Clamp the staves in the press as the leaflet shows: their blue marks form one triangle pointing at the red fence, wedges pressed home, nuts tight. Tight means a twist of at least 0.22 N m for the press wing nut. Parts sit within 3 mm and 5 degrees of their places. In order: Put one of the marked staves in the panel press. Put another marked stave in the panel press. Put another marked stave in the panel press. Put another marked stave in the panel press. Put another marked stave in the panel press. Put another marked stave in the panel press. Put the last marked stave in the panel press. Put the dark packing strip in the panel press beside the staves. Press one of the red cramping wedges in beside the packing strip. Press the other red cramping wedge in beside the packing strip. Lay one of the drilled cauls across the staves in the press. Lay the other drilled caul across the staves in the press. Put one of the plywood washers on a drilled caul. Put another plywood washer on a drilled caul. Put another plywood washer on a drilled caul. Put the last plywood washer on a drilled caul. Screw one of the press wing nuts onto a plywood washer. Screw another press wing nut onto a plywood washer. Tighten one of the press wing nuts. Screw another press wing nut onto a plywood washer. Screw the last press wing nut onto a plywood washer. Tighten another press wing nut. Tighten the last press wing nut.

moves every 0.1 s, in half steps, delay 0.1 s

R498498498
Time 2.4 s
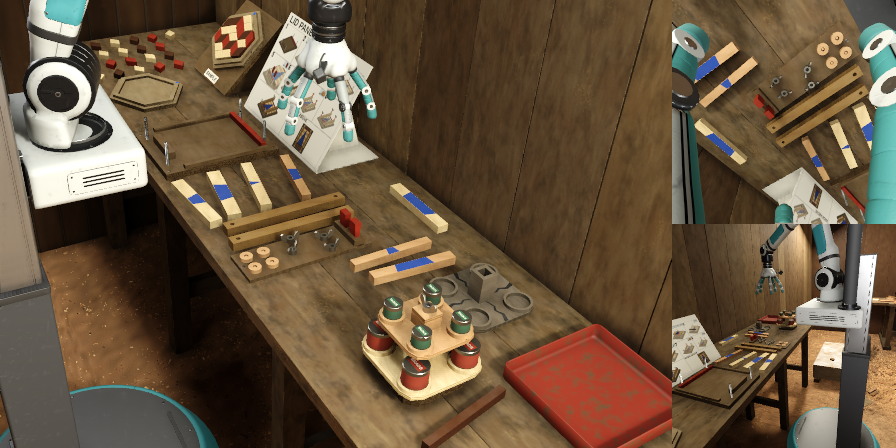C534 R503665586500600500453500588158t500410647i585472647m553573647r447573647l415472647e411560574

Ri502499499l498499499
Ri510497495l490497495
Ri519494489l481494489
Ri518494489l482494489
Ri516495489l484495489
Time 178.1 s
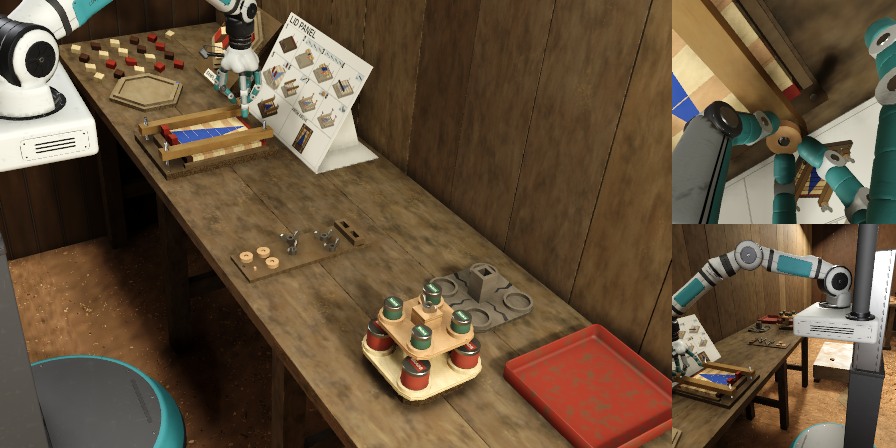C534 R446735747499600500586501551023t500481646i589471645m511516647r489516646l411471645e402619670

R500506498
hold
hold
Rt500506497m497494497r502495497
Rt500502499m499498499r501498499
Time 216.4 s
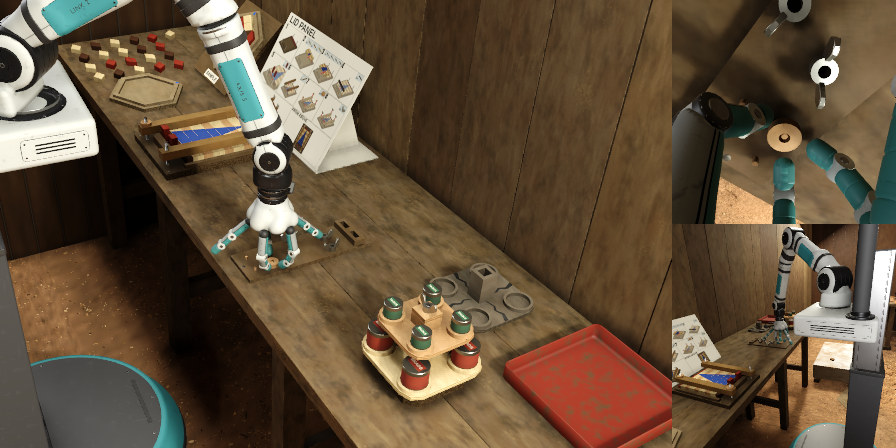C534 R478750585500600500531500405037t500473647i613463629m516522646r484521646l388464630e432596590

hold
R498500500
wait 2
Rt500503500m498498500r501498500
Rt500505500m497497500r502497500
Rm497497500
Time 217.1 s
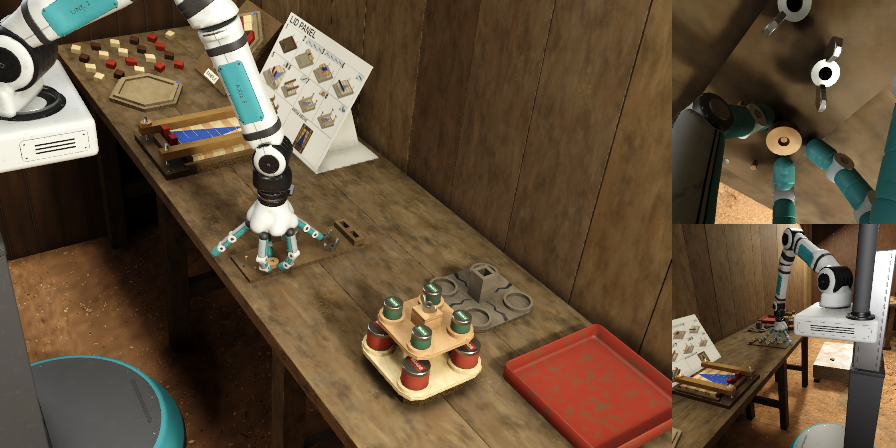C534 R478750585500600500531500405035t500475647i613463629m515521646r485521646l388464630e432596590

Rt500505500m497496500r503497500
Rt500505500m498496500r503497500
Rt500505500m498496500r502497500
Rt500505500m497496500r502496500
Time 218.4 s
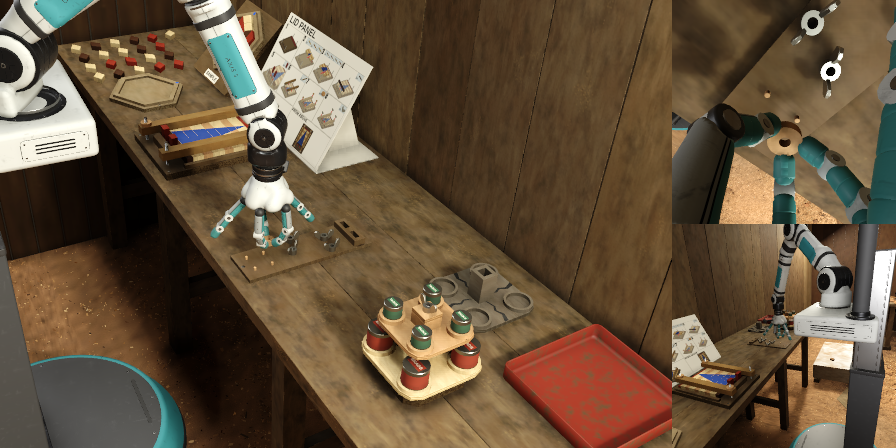C534 R475735590500600500536500407022t500482647i603467638m512516646r489516646l398467638e425586592

R437448584500460500500l506502504
R434464588500454502500m494494496l506502504
R434476588500450502500
R433484586500448502500
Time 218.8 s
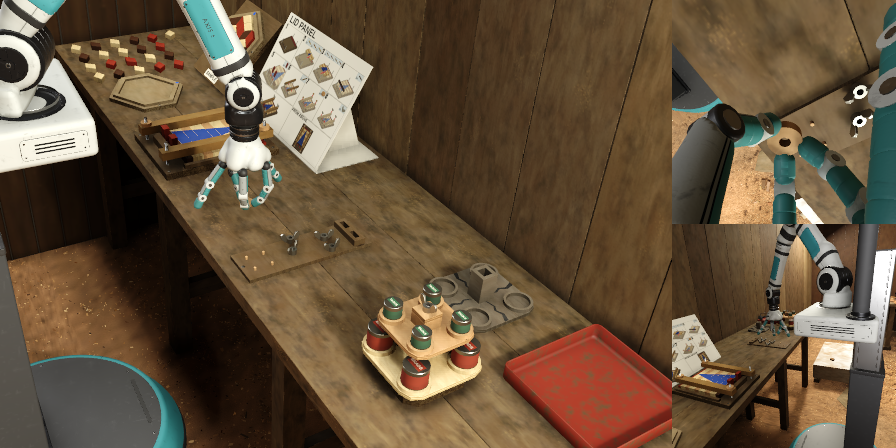C534 R461725608500600500563500422022t500482647i600468640m512516646r489517646l405469643e412575602

R433490586500446500500
R433496586502444500500
R433498586502444502500
R435500584500444502500
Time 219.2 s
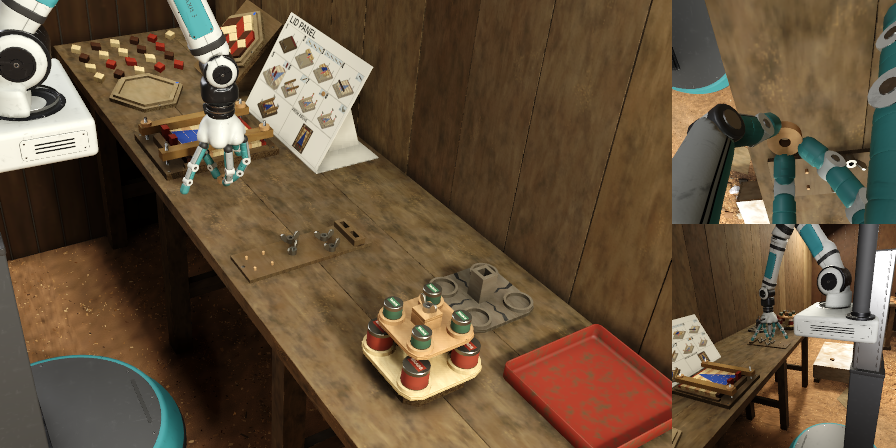C534 R447724627501600500588499453022t500482647i600468640m511516646r488517647l407470644e404570611

R435500584502444502500
R435500586502444502500
R435498586502444500500
R433498586502446500500
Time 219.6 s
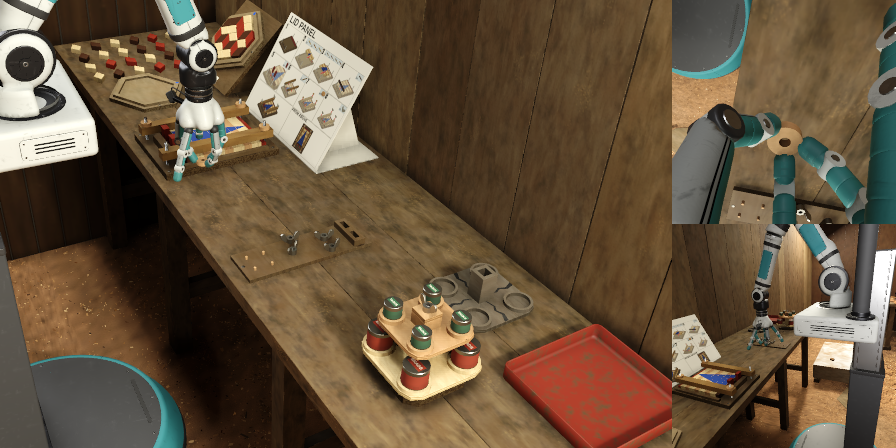C534 R433724646500600499600500494022t500482647i600468640m511516646r488517647l407470644e397569621

R434500588502448502500
R432500589500450502500
R434500588500454502500
R434498588502460502500
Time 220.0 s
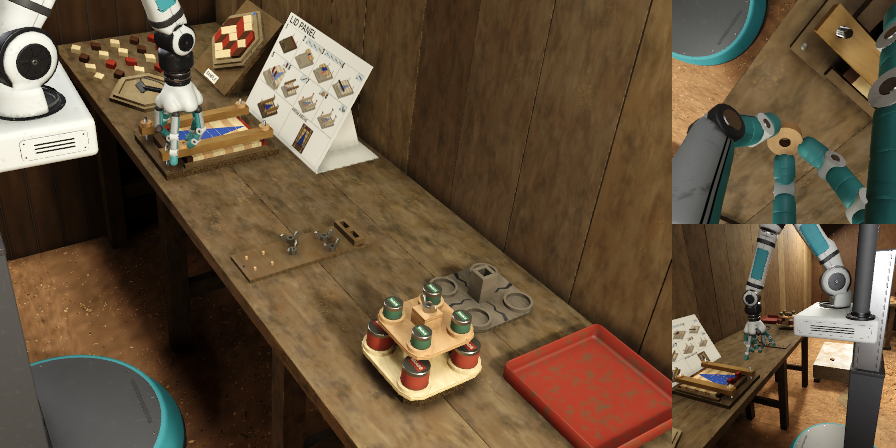C534 R419724665500600499595500532022t500482647i600468640m511516646r488517647l407470644e390569631

R444498576502470502500
R458498555502480502500
R476500533502490502500
R488500513
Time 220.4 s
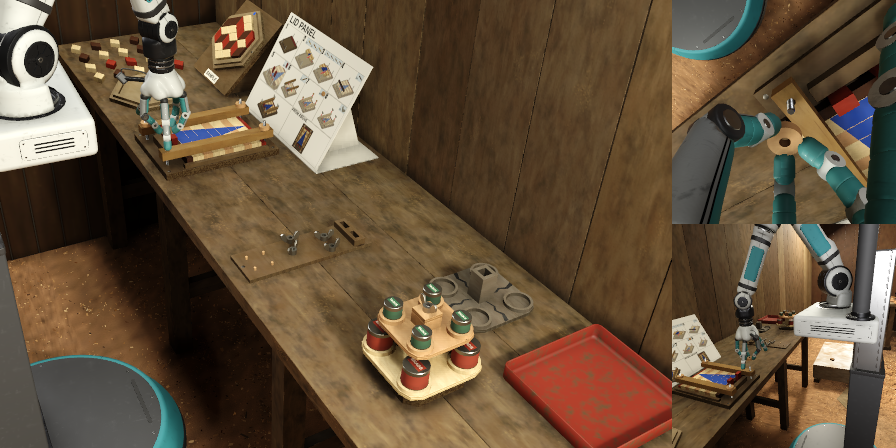C534 R408724680500600500586500551022t500482647i600468640m511516646r489517647l407470644e384571638

hold
hold
hold
hold
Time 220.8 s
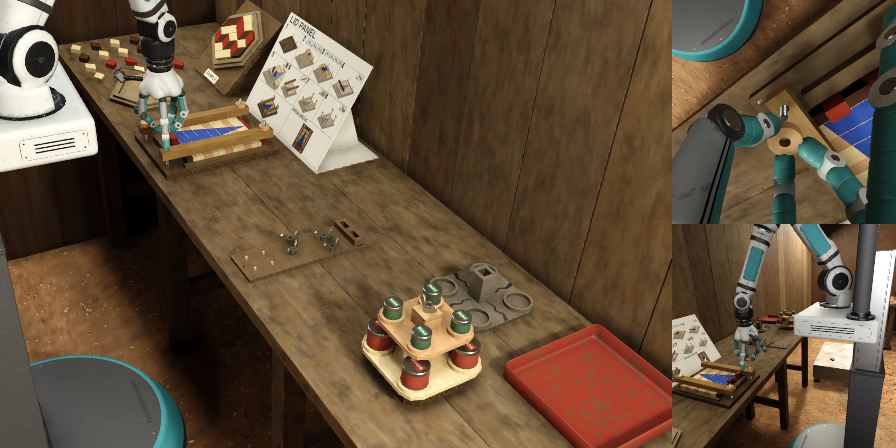C534 R407724681500600500586500551022t500482647i600468640m511516646r488517647l407470644e383571639

R502498498
hold
R501498496
hold
hold
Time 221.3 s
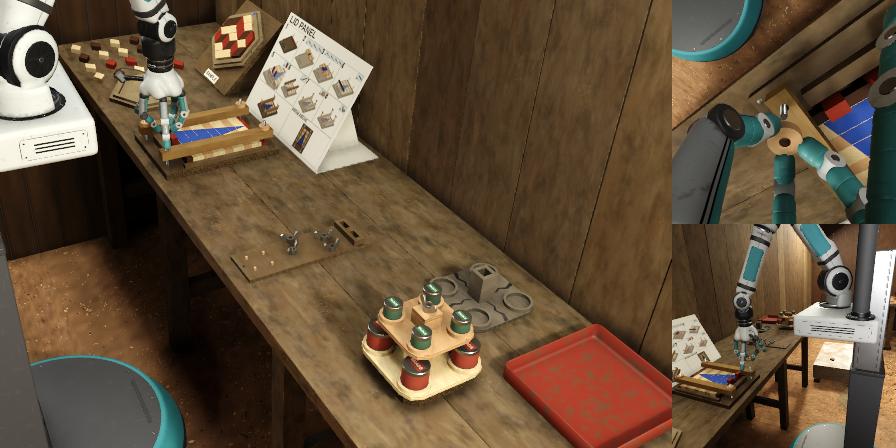C534 R407724681500600500586500551022t500482647i600468640m511516646r488517647l407470644e383571639

hold
R500520498500500498500
R498538498497500496500
R498538498
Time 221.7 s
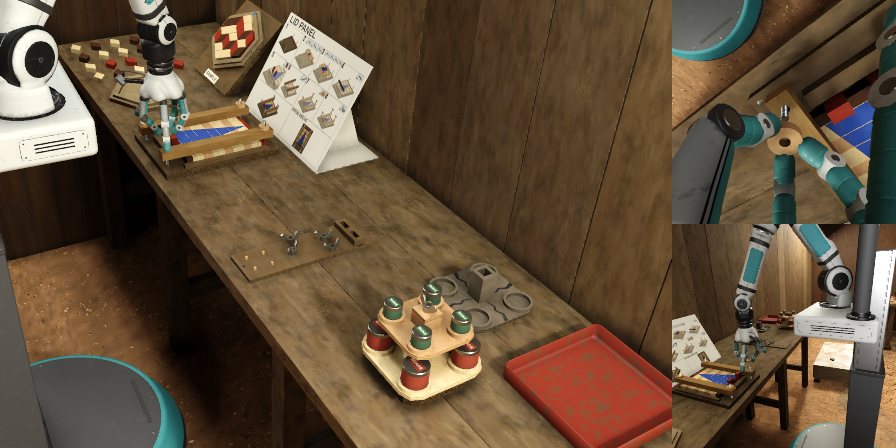C534 R407727681500600500586500551022t500482647i600468640m511516646r488517647l407470644e384572640

R500526498
R499512494
hold
Rt500508496m494495497r506493496l499500499
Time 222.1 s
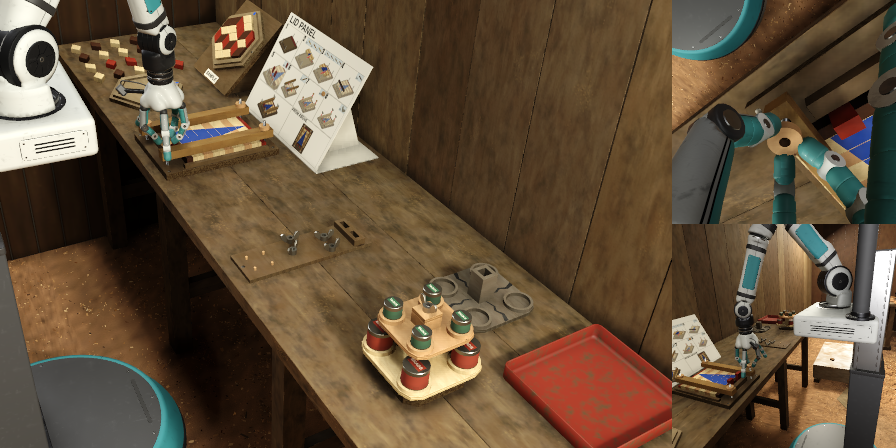C534 R407732681501600499586500551022t500482647i600468640m511516646r488517647l407470644e386576645

R500498498
R500500498
R500510498l502500501
R500520498500500498500
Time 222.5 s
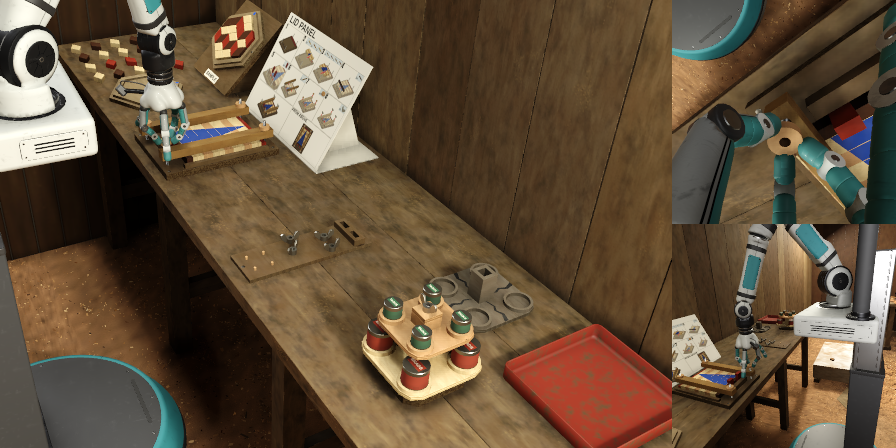C534 R407732681501600499586500551022t500482647i600468640m511516647r489517647l406470643e386576645

R500522498
R498516498
R500508498
hold
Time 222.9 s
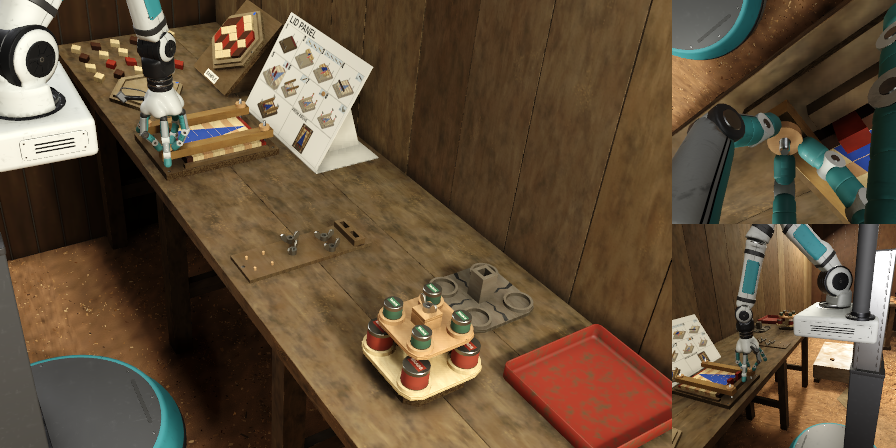C534 R407737681502600498586499551022t500482647i600468640m511516647r489517647l408470644e388579649

R500498498
hold
Rt500506497m496495497r504495497
Rt500502499m499498499r501498499
Rt500499500m500501500r500501500
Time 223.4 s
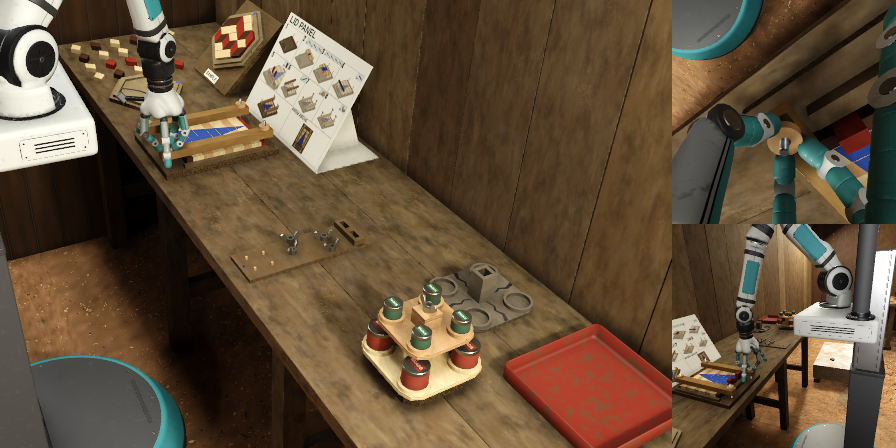C534 R407737681502600499586499551022t500482647i600468640m511516647r489517647l408470644e388579649

Rm500501500r500501500
Rt500499500m500501500r500501500
Rm501501500r499501500
Rt500497500m502503500r498502500
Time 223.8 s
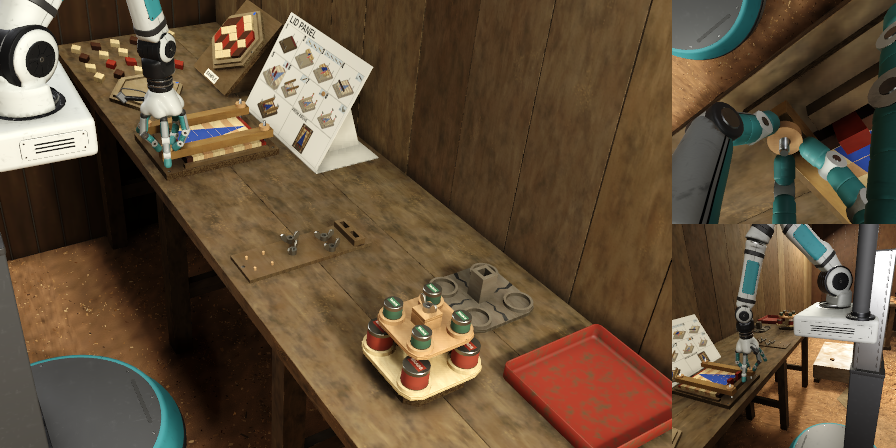C534 R407737681502600499586499551025t500481647i600468640m512517647r488518647l408470644e388579649

Rt500495500i504499497m503505500r497503500l493498496
Ri508497493m502503500l488496492
Rm501501500r499501500l487496492
Rl488496491
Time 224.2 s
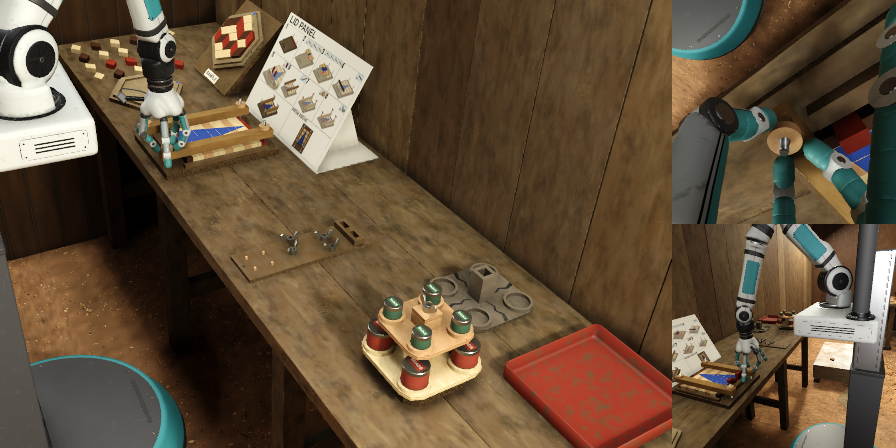C534 R407737681502600499586499551034t500476647i602467639m515521647r485520647l403468641e388579649

Ri506498495l490497492
Rl493498494
Ri510497491l495499496
hold
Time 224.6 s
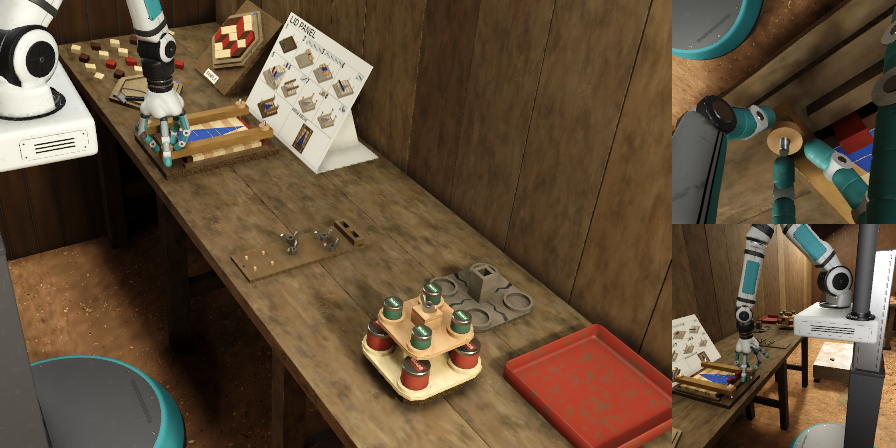C534 R407737681502600499586499551034t500475647i605466636m515521647r485521647l390464632e388579649

R501496496
R506480491i503499498
R514462479i503499498
R534456455502506500500i503499497
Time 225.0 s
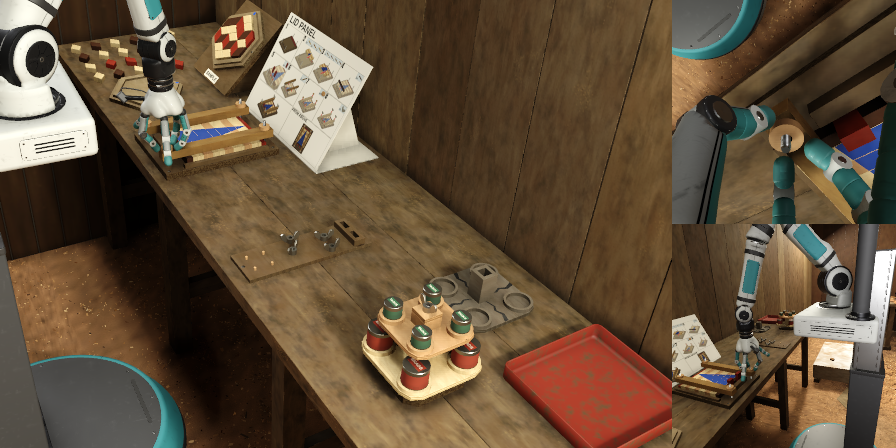C534 R408735680502600498586499551034t500475647i610464632m515521647r485521647l387464629e388578648

R556460430500514500500
R571474415500520500500
R576486410500524500500
R576496408500526500500
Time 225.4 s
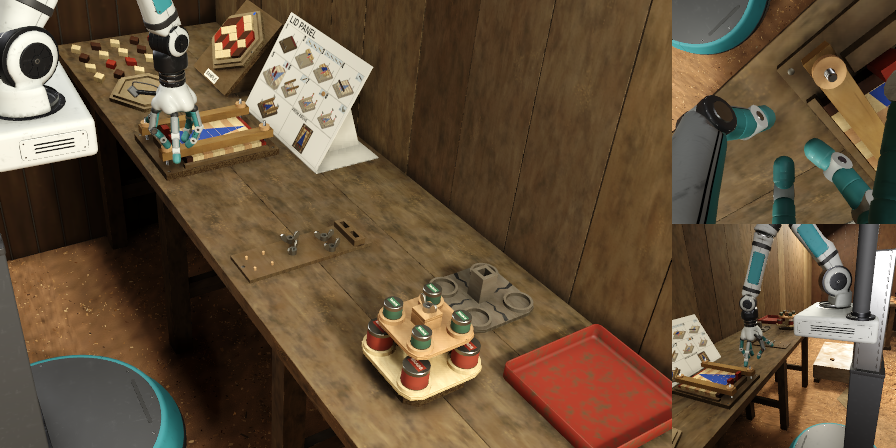C534 R419727668502600499590499543034t500475647i611464631m515521647r485521647l387464629e391572635

R576502408500530500500
R576506408500532500500
R576508410500534500500
R576510410500534498500
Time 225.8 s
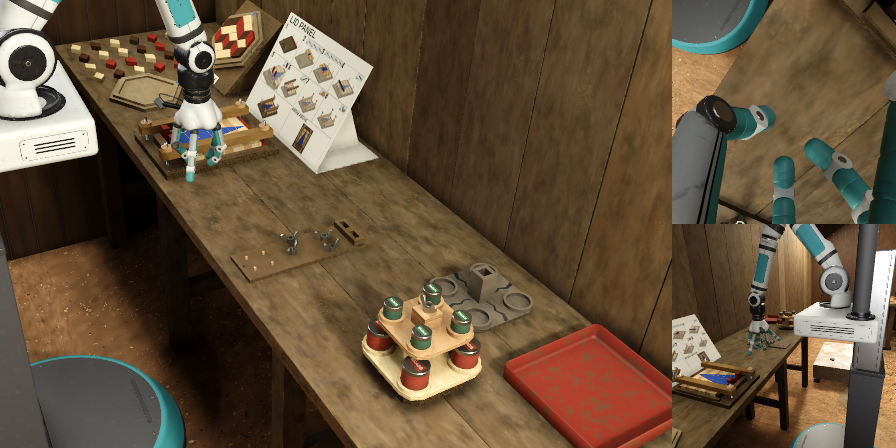C534 R435728648500600500597500523034t500475647i611464631m515521647r485521647l387464629e400572625

R574510408498534498500
R576510410498534500500
R576512410500534500500
R576512410500534498500
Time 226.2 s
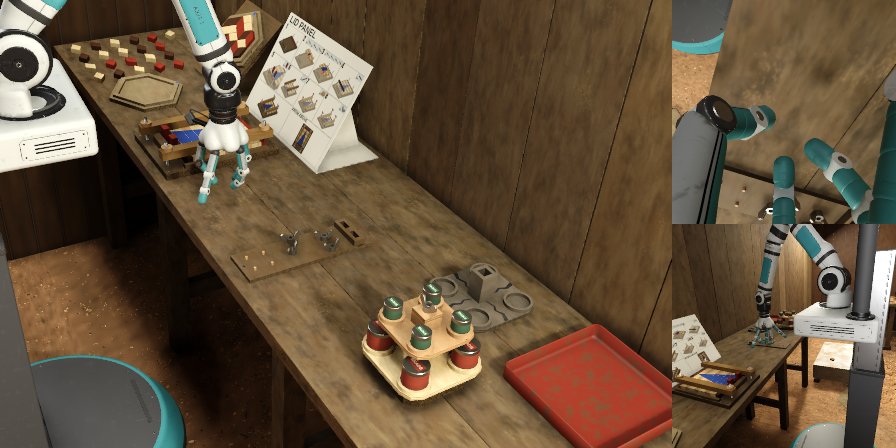C534 R451730629500600500600500498034t500475647i611464631m515521647r485521647l387464629e410575615

R574510408500532498500
R574510408500530500500
R576512410500528500500
R572512412498524498500
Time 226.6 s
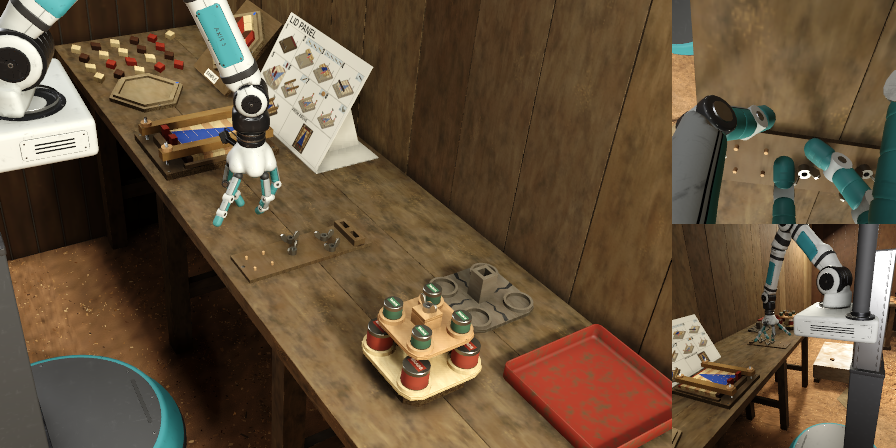C534 R468733610500600501597500474034t500475647i611464631m515521647r485521647l387464629e419581604

R566510420498520498500
R551506437500514498500
R534504457500508500500
R516500478
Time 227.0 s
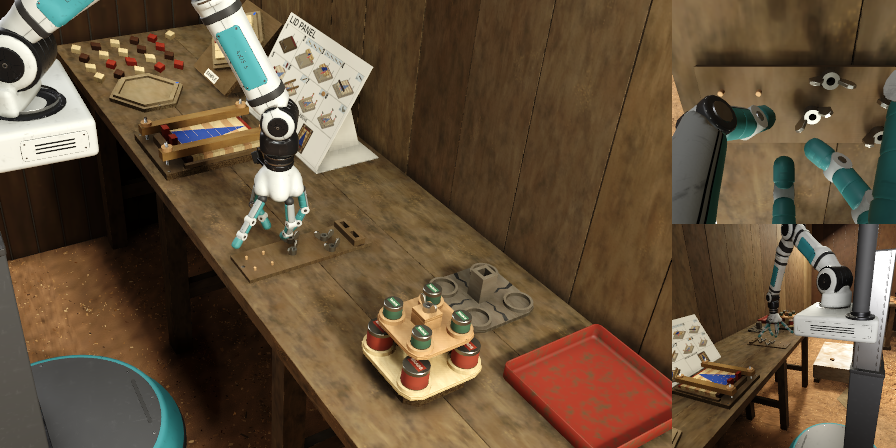C534 R482735593500600500592500460034t500475647i611464631m515521647r485521647l387464629e426587595

R505498493500502498500
hold
hold
hold
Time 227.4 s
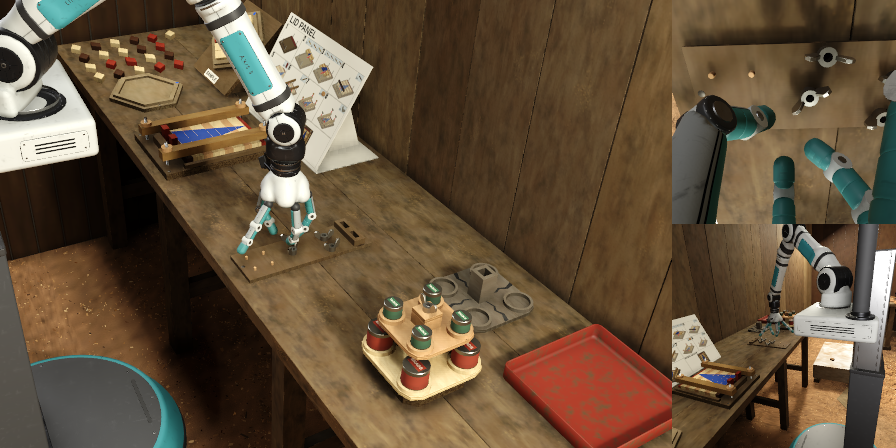C534 R484735590500600500591500458034t500475647i611464631m515521647r485521647l387464629e427588593

hold
R496498503
hold
hold
hold
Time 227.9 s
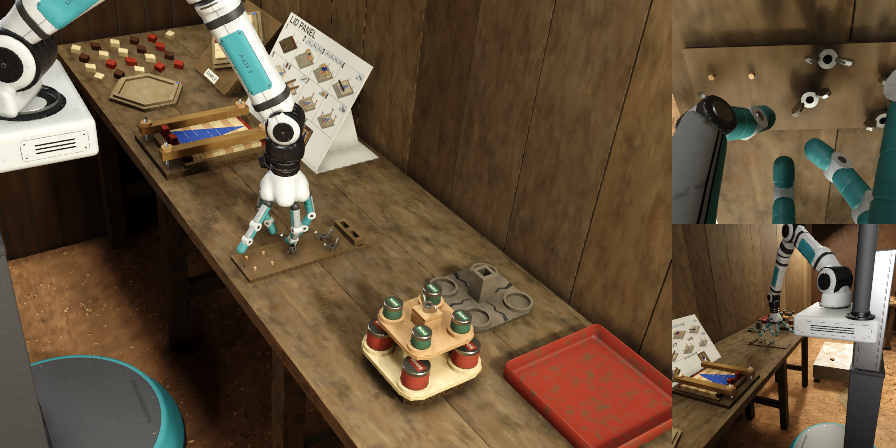C534 R484735591500600500591500458034t500475647i611464631m515521647r485521647l387464629e427588594

R507512513t500503500m498497500r502497500
R517526525t500504499i501500499m498497499r502497499
R520538527500502500500t500502500i502499498m499499500r501499500
R516540519t500502499m499499499r501499499
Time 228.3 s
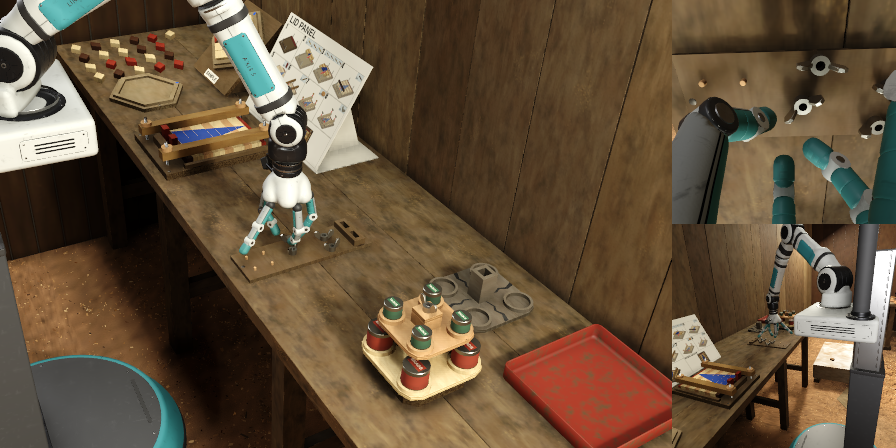C534 R486738593500600500591500458030t500478647i611464631m514519647r486519647l387464629e429591595

R508536511t500501500m499499500r501499500
R503530504t500501500i501500499
R498526500t500499500
R498522500t500499500
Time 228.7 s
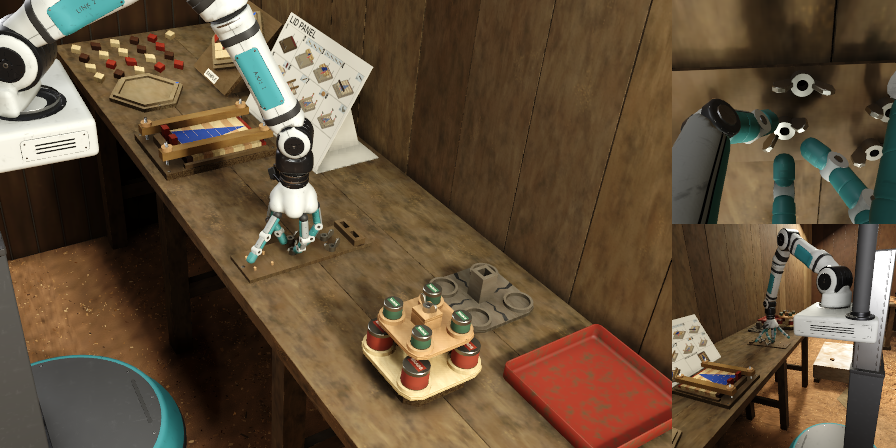C534 R489746596500600500590500457027t500479646i613463629m513518646r487518646l387464629e434598597

R498514500i502499498
hold
Ri502499498
hold
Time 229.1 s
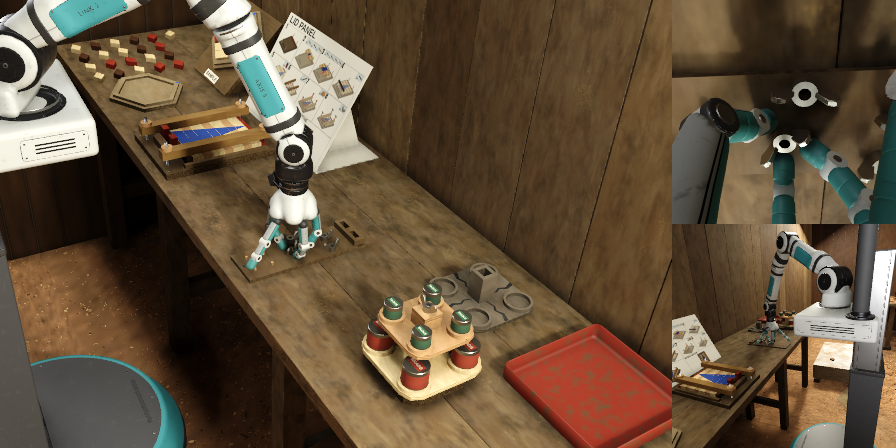C534 R489750596500600500590500457027t500478646i612463630m512517646r487517646l387464629e435600597

Rt500501500m499499500r501499500
Rt500505500m498496500r503496500
hold
Rt500505500m497496500r503496500
Rt500505500m497496500r503496500
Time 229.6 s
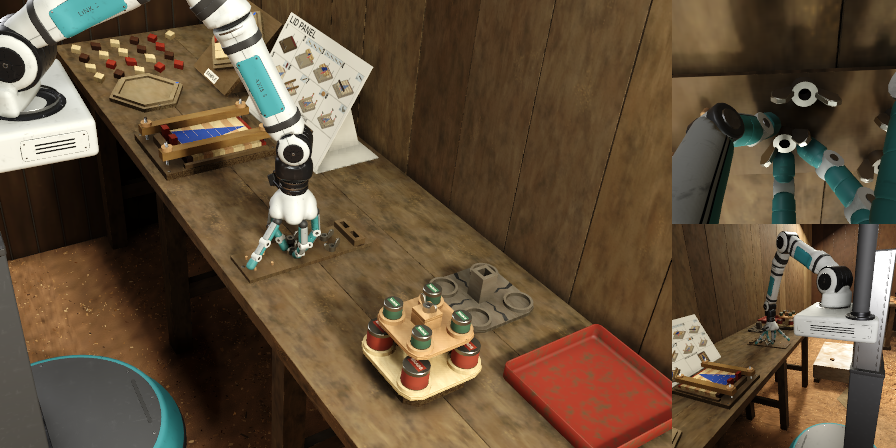C534 R489750596500600500590500457019t500483646i613463629m511514647r490514646l387464629e435600597

Rt500505500m497496500r503496500
Rt500501500m499499500r500499500
Rt500505497i499501501m497496497r503496497l501500500
Rt500509493i496502504m494493494r505493494l504501503
Rt500513492i493502506m493490493r507490493l506502505
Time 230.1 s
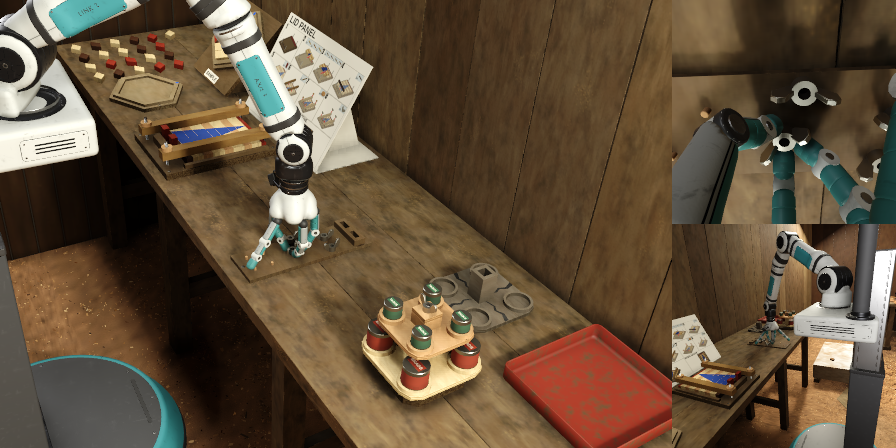C534 R489750596500600500590500457014t500485647i612464630m509512647r491512647l389464630e435600597

R500496500m494491494r506491494l506502505
R498476502i494502505r506492495l506502505
R496450509i494502505l506502505
R489426529500498500500t500508496i494502505m497494496r504495497l506502504
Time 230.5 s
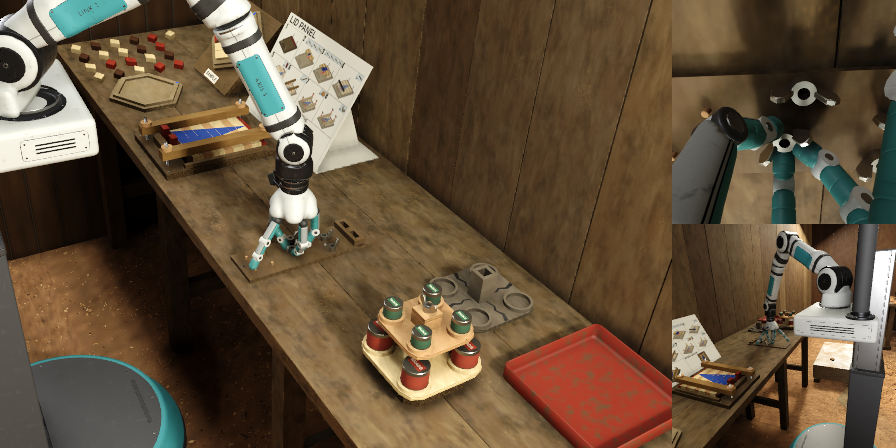C534 R489747597500600500590500457012t500486646i605466636m508512646r492511646l395466636e433596597

R483414550500494500500i494502504l506502504
R477418578500490500500i497501502m497493496l507502504
R470434598500486502500t500510495m496492496r505493496l507502504
R467454610500482502500t500512493i497501502m495491495r505492495l507502504
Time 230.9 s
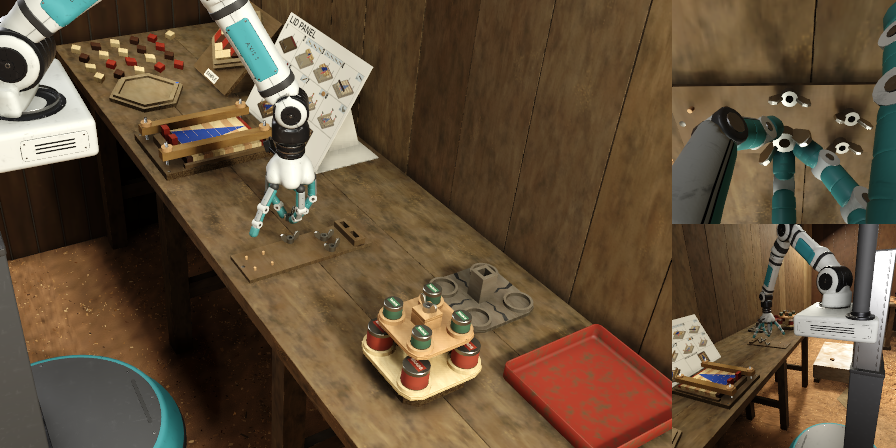C534 R485730610501600500592500462013t500485646i599468640m509512646r492511646l403469641e423584605

R465470615500480500500l507502503
R466482617500478500500t500510494m495492495r504493496
R466488617500476500500t500508496m496493496r504494497l503501502
R466494617502476502500t500510495m495491495r505494496
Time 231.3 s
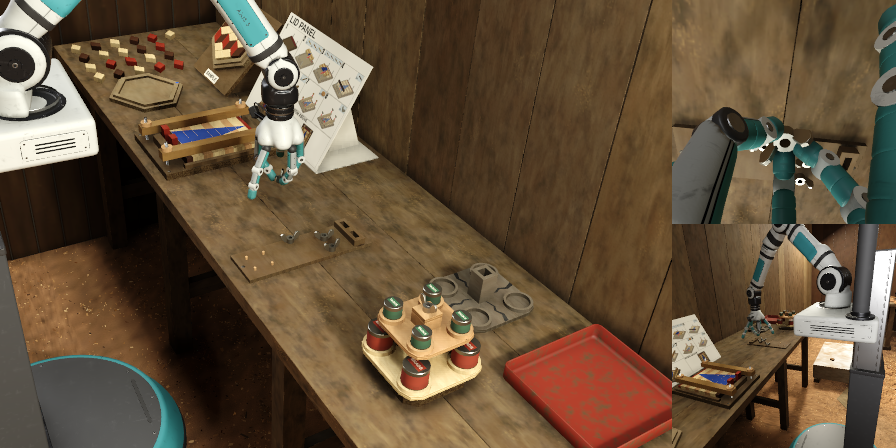C534 R478724635500600499597500477013t500486646i597469642m509512646r492511646l410471645e417581618

R464498617502476502500t500511494r506493495
R466500617502474500500t500512493m495490494r506492494l501500500
R466498617502472500500r505492495
R465498615500472500500
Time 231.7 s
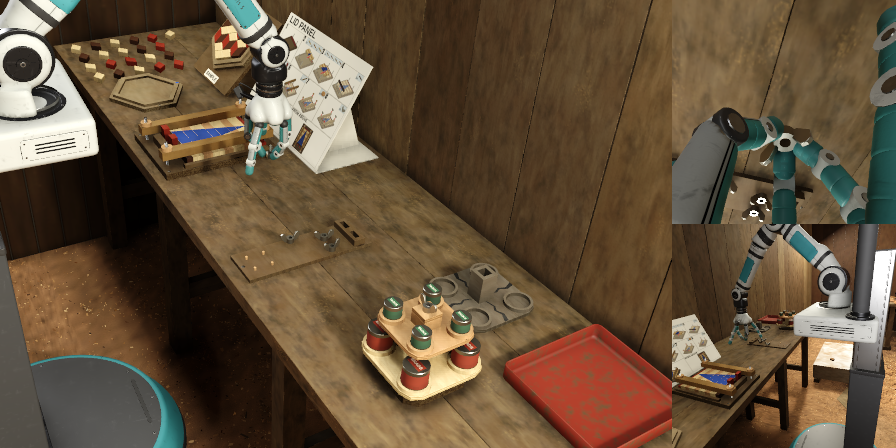C534 R471724657500600500600500493012t500486646i596469642m509512646r492511646l411471645e414582627

R465500615500472500500t500510494m495492495r503494496
R465500615502474500500t500509495m496492496r503495497
R467500614502474502500
R467498614502474502500
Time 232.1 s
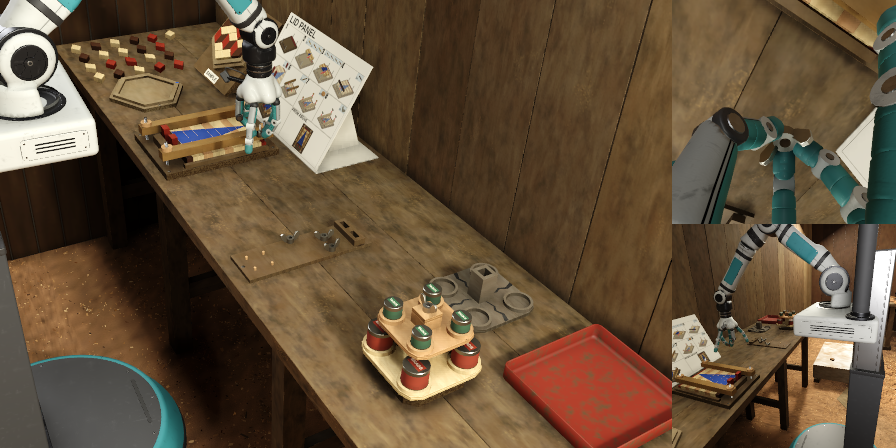C534 R464724683500600499599500513013t500486646i596469642m509512646r492511646l411471645e410586639

R465498615502474500500t500508496
R466498617502476500500
R466498617502476500500r503495497
R466498617502478500500m497493496
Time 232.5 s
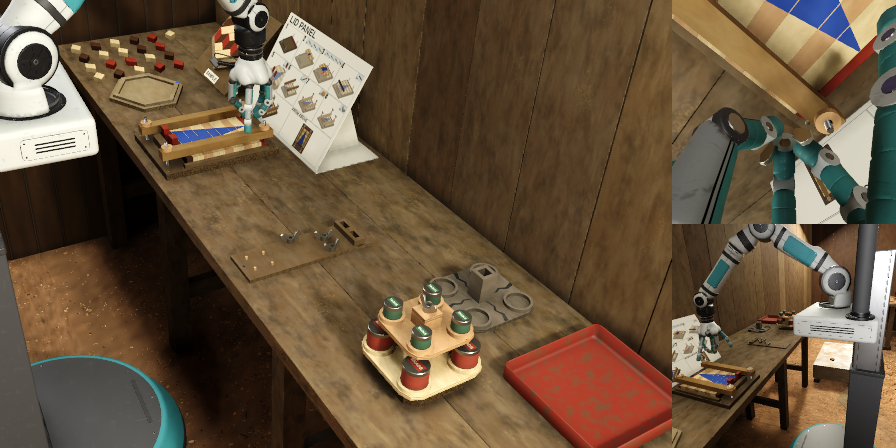C534 R457724709500600499595500532013t500486646i596469642m509512646r492511646l411471645e406593651

R465498615502480500500t500510494m496492495
R467500610502482502500t500509495
R469500604502486502500m497493496
R475498580500490500500m496492496
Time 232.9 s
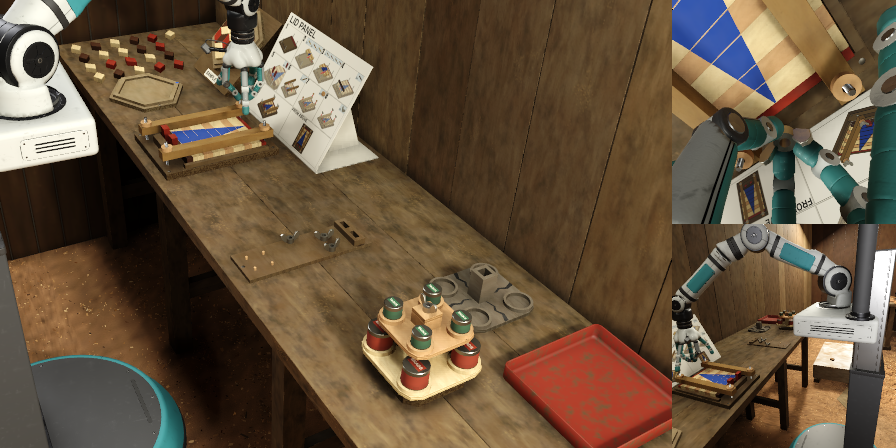C534 R449725734500600500589500546013t500486646i596469642m509512646r492511646l411471645e403605663

R484496554502494500500m497492496
R492496524
R497498505
hold
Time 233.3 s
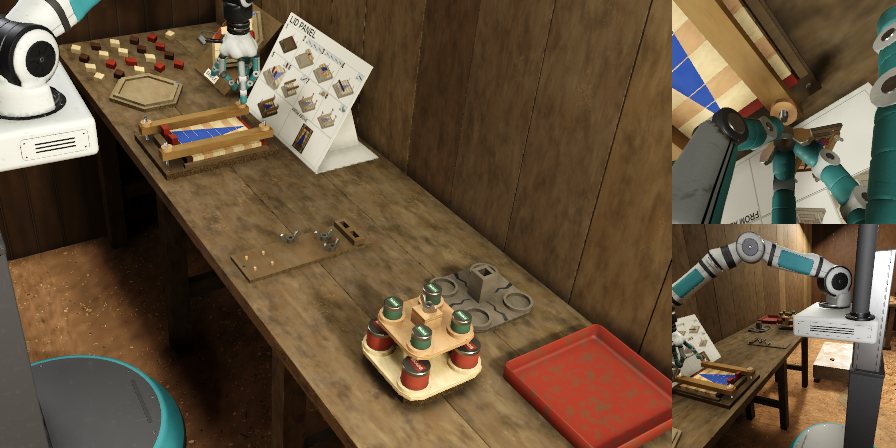C534 R446725747500600500586500551013t500486646i596469642m509512646r492511646l411471645e401613669

hold
hold
hold
R501496496
R501496494
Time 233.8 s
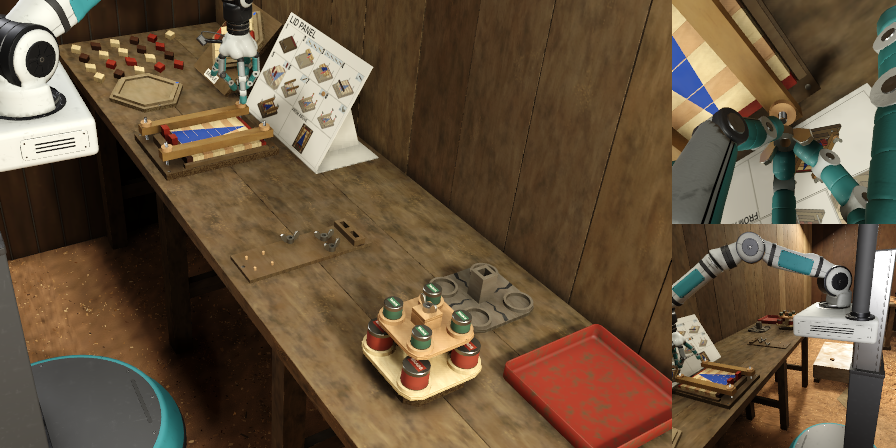C534 R446725747500600500586500551013t500486646i596469642m509512646r492511646l411471645e401613669

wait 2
R500496498
hold
R499506496
R501524496502500502500
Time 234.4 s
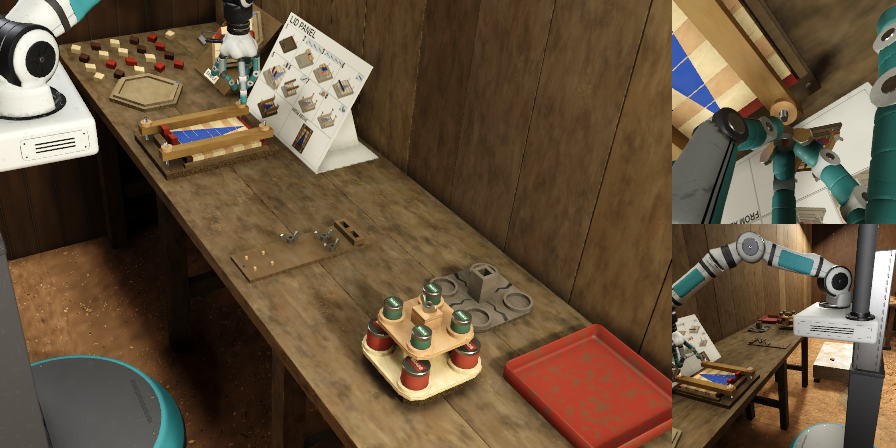C534 R446725747500600500586500551013t500486646i596469642m509512646r492511646l411471645e401613669

R503532495503500504500
R502528498
R500520498m496492495r503496498
R499518496
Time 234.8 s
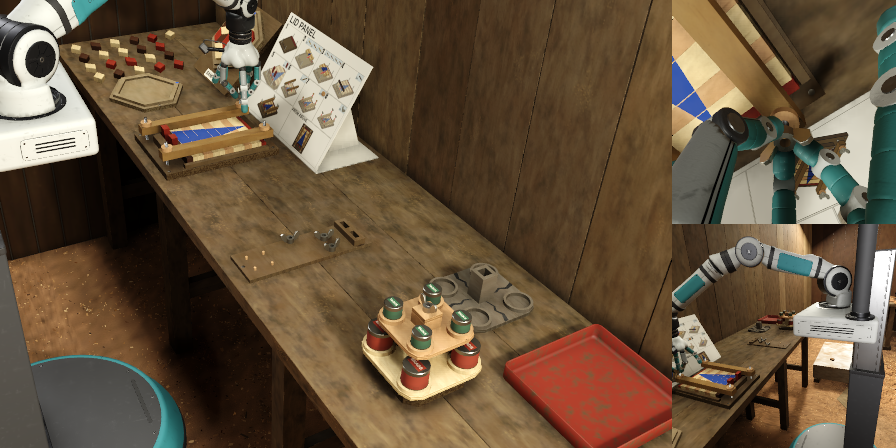C534 R446731747498600501586501551013t500486646i596469642m509512646r492511646l411471645e402616670

R500510498
R500504498
hold
hold
R496494499t500504498m498496498r501498499
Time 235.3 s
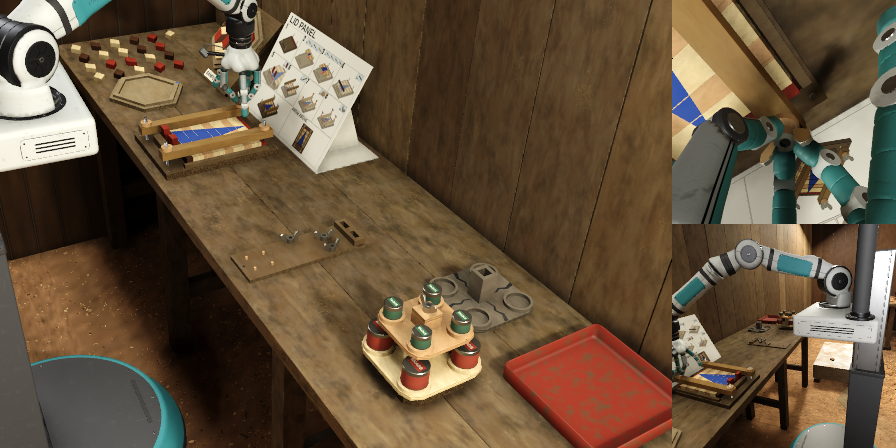C534 R446734747498600502586501551013t500486646i596469642m509512646r492512646l411471645e402618670

R494492503500500498500t500499500m500499500r500499500
R493492507m501500500r500500499
R494492513m501500500r500500499
R500494520498500500500t500500499m501502500r501500499
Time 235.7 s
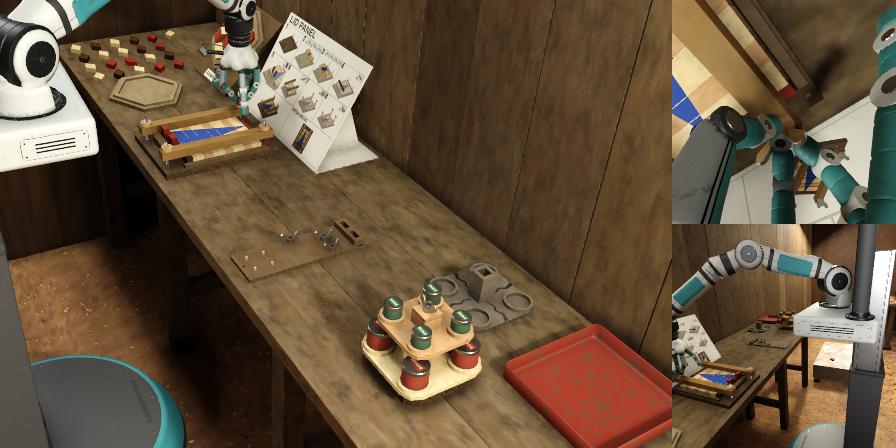C534 R446733748499600501586500551016t500484646i596469642m510512646r490513647l411471645e402618670

R505494526498500498500t500499500m501502500r501501499
R518494527t500495500i501500499m503505500r498504500l498500499
R531494524t500491500i508497494m505507500r495507500l488496494
R547496511t500488499i512496491m506509500r493509500l484495491
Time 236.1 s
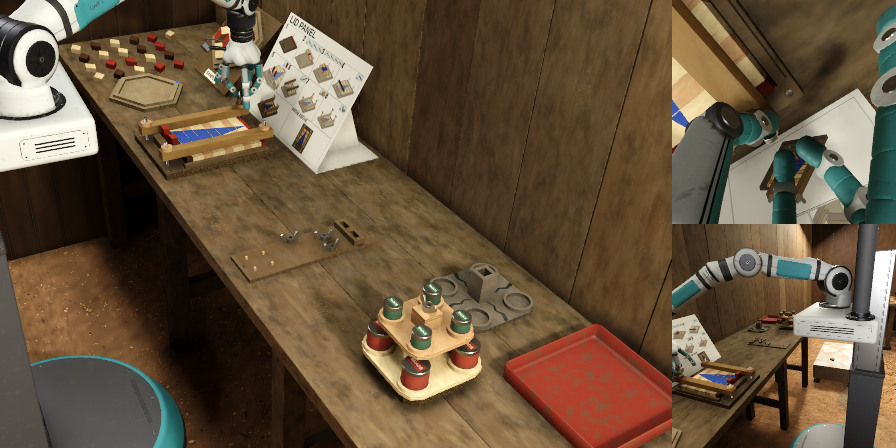C534 R449732755500600500586500551026t500476647i598468641m512516646r489516646l408470644e403629673

R552496494t500489498i511496492m505508500r494508500l485495490
R541496470i509497492l489497492
R521496449i506498495m502503501l491497492
R487496443i503499497
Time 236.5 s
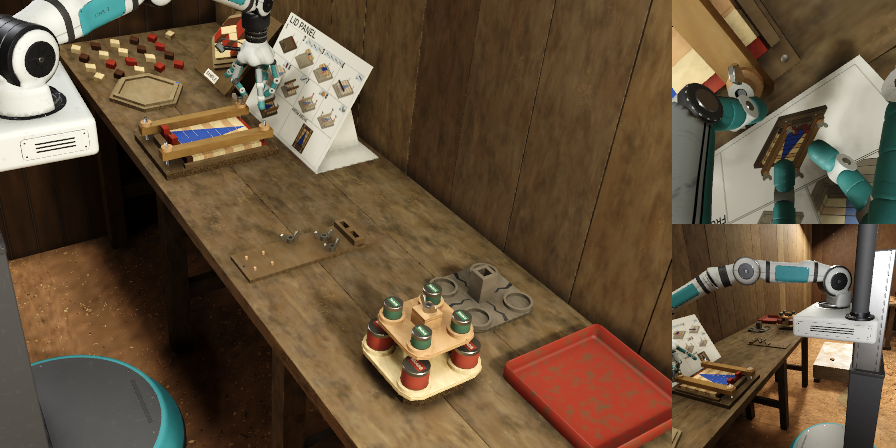C534 R457732752500600500586500550045t500467645i609464632m517523646r483524646l392465634e406633672

R457498456t500500501i504499496l496499496
R442500495
R450500534
R483500550t500499502i504499496
